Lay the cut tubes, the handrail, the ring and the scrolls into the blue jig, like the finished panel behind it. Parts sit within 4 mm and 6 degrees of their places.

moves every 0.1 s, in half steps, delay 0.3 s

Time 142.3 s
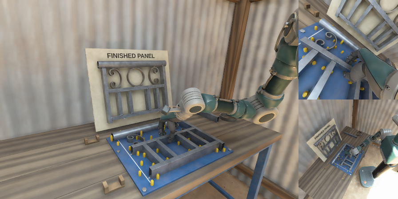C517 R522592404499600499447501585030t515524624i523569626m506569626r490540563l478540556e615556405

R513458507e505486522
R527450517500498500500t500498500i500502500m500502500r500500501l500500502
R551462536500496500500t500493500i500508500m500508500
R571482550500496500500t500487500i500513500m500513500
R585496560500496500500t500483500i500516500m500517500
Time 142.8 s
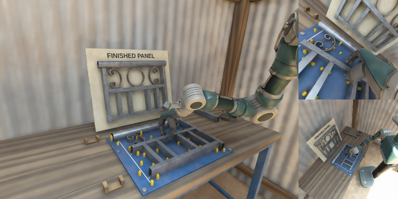C517 R523585405499600499447500585030t515524624i523569626m506569625r490540565l479539558e616553409

R590500565500496500500t500482500i500517500m500517500
R590500565500496500500t500482500i500518500m500518500
R589500563500494500500t500482499i500515500m500518500
R586500562502494499500t500487498i500510499m500513500e597404502
R586500562502496499500i500507498e591426475
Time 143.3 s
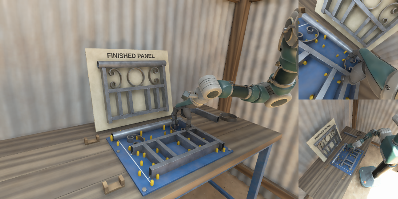C517 R541582419499600499445500583065t515507625i523587626m506587625r490540566l479539559e637539417

R589500563502496499500i500504499e588446452
R591500566502496499500m500501500e581472428
R592500568502496499500e573496412
R593500570502496499500e558506414
R592500568502496499500e541506425
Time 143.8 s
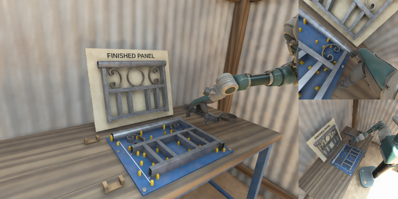C517 R564582436499600499440500580096t515489623i524605624m506606625r490540566l479539559e662517416

R592500568502496499500e530504438
R589502567501496497500e519510451
R589502567501496497500e511514462
R589500567502496499500e503518471
R589500567502496499500e494530476
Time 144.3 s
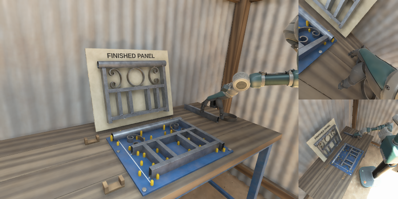C517 R592582456498600499437500578096t515488623i524606624m506606625r490540566l479539559e677517393

R587500567501496497500e482544485
R582502562501496497500e472552495
R566504550502496499500e470546500
R548510533502496499500e477528508
R526514518
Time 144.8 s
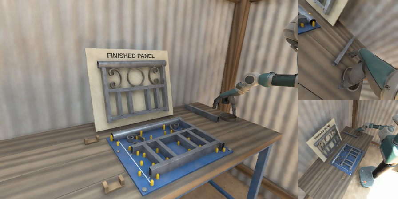C517 R616582474498600499435500576096t515488623i524606624m506606625r490540566l479539559e674526387

R508514507
R500510500
hold
hold
hold
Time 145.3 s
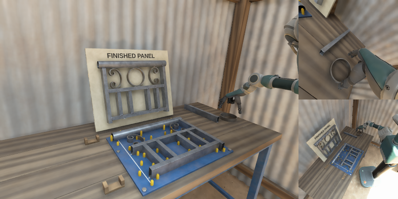C517 R625585481498600500433499574096t515488623i524606624m506606625r490540566l479539559e671530388

hold
hold
R495498498
R493498499
hold
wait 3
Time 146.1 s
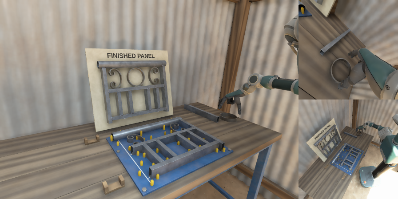C517 R625585481499600500433499574096t515488623i524606624m506606625r490540566l479539559e671530388

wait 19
R500518500499500498500
R504534503
R503536501
R499528498
R498522496
R499520498
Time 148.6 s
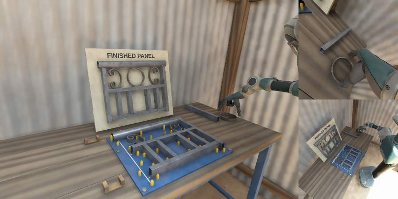C517 R625590482499600499433500574096t515488623i524606624m506606625r490540566l479539559e670532388

R499516498
R497510499
hold
hold
Rt500508502i500497501m500497500
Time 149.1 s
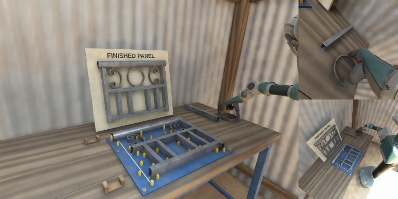C517 R625595481499600500433500574096t515488623i524606624m506606625r490540566l479539559e669533388

R499500498t500511502i500495501m500495500
Rt500506501i500494501m500495500
Rt500502501i500498501m500499500
Rt501514503i500493503m500494501r500500499l500500499
Rt501528503i499487503m500489501r500500497l500500497
Rt501538502i499482504m500484501l501500497
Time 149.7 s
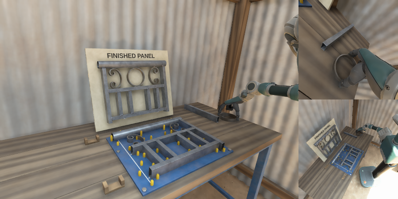C517 R625596482499600500433500574096t515491623i524604625m506603625r490540566l479539559e668534388

R497496499t501536501r500500497
R497492499i498482504m500484500r500500497l501501498
R497480499i498480504m500483500l501501498
R496466497t501533501r500500497l500500498
R493448495r500500497l500500498
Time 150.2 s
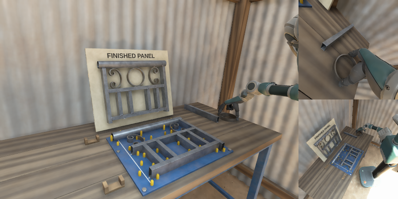C517 R625595482499600499433500574094t515495624i524605625m506603626r490540562l479540556e669533388

R486436492500498500500
R467444482500492500500r500501497l500501498
R447464470500486500500
R424484457500480500500
R410494449500476500500r499501499l500501499
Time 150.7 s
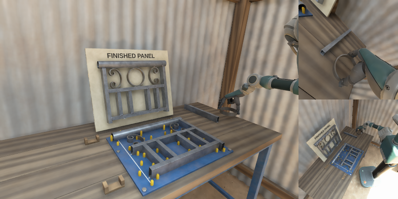C517 R622583480499600500431500573094t515494624i524604625m506602626r490540559l479540553e672529388

R404498445500476500500
R403498444500476500500
R403498444500474500500r500501499
R404498445500474500500
R404498445498474501500
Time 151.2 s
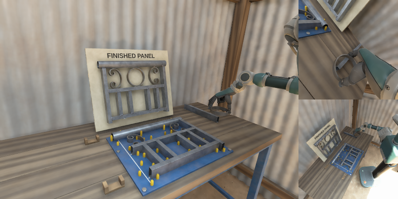C517 R600581467500600500418500557094t515494624i524604625m506602626r490542557l478542551e670530390

R404498445500474500500
R403498444500476500500
R405498443501476502500
R406496444499474503500
R406496444498474501500
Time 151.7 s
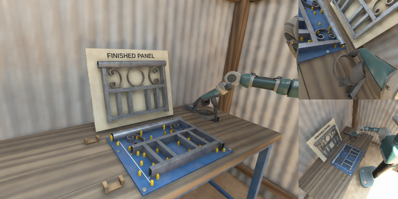C517 R577581454501600500408501538094t515494624i524604625m506602626r490542556l478542551e666532396

R406498444500474500500
R406498444500476500500
R406496444500476500500
R406496444499474503500
R406498444499474503500
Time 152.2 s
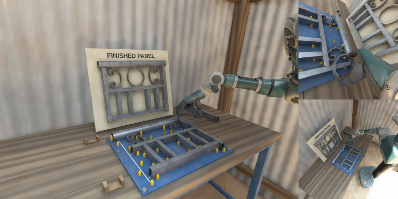C517 R549581439501600500401501513094t515494624i524604625m506602626r490542556l478542551e650536411

R406498444500476500500
R408496445500476500500
R415496449499478503500
R434500459499482503500
R454502470501488502500
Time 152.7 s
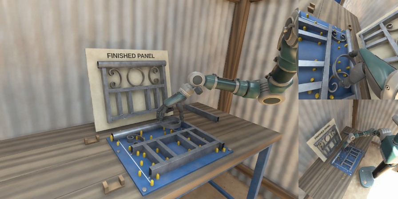C517 R526581426502600500400502492094t515494624i524604625m506602626r490542556l478542551e632540419

R477504483501494502500
R493506492
R501504497
hold
hold
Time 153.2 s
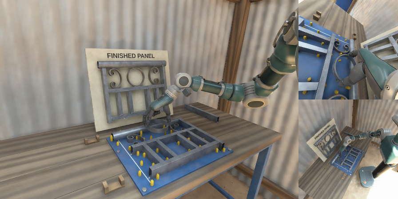C517 R513582418501600500402501480094t515494624i524604625m506602626r490542556l478542551e616545419

hold
hold
hold
R503498496
hold
R503496496
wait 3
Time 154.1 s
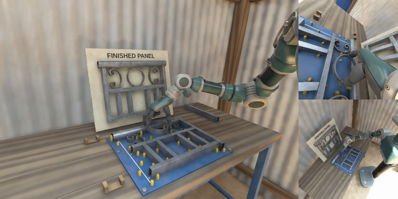C517 R513583418500600500402500481094t515494624i524604625m506602626r490542556l478542551e617545419

R504502498498500501500
R505506497
R504510495497500499500
R504510495
R503510496
R503508496
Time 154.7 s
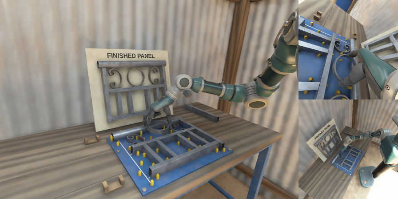C517 R513584418500600499402500480094t515494624i524604625m506602626r490542556l478542551e618545419

R502508495i497481503m501483500
R502508495
R502510495
R503510496
R501510497
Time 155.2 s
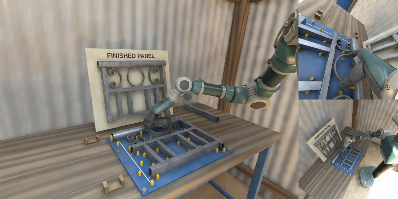C517 R514587417501600498402500481094t515494624i524603625m506602626r490542556l478542551e618546418

R501508497
R501508497
R501510497
R501510497e501508493
R501508497
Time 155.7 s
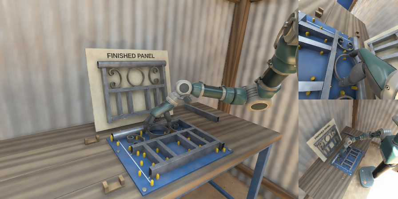C517 R514590417501600498402500481094t515494624i523603625m506602625r490542556l478542551e618547417

R501508497
R501510497
R501508497
R502502499t500534501
hold
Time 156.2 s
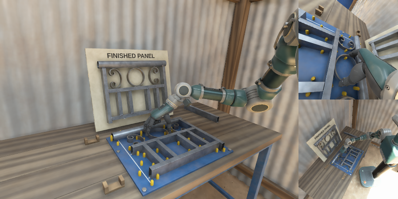C517 R514593417501600498402500481094t515494624i523603625m506602625r490542556l478542551e618548415

hold
Rt500532502i499483504m501484501
Rt500515502i499492502m501492501
Rt501500500i499500500m500500501
Rt500499500i499500500m500501500
Rt500499500i500501500m500502500
R501500497t500499500i500501500m500502500
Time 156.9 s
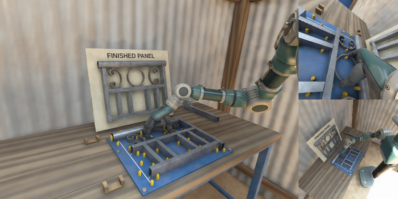C517 R514594417501600498402500481095t514493624i524604625m506603626r490542556l478542551e618548415

Rt500498500i500502499
hold
hold
Ri500503499
hold
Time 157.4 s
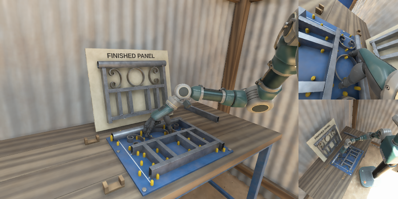C517 R514594417501600498402500481096t514488623i523606624m506606626r490542556l478542551e618548415

R501490497t501501500
R501476497i500501500
R505456502501498502500t501500500i500499501r500499502l500499501
R513440511t500502501i500497501m500500499r500499506l500498504
R529446528500496500500t500509501i500492502m500495499r500498510l501498508
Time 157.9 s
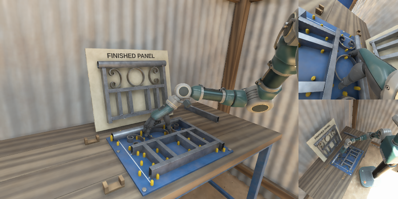C517 R514592417500600498402500481096t515489623i523609623m506606626r490542556l478542551e618548416

R547466549500492500500t500514501i501488501m500489499r500499508
R564486567500490500500t500512500i501489500m500488500e552458524
R573496579500488500500t500510500m500487501e556458519
R576500581500488500500t500511500i500492499m500487500e553458514
R577500583500488500500t500515500i500489500m500488500e547460511
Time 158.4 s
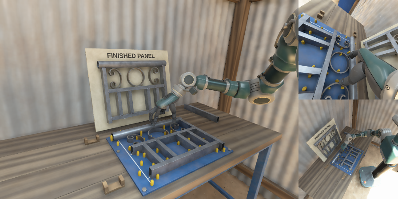C517 R521581425500600499403499476082t515500625i524596627m506598625r490540566l479539559e624541422

R577500583502488499500t500513500i500488500m500488500
R577500583502488499500t500510500i500488500m500488500
R579500582502486499500t500503500i500488500m500490500
R579500582500486500500t500505499i499496500m500497499r500500499
R577500583500488500500t500499500i500499500m500498500r500499500
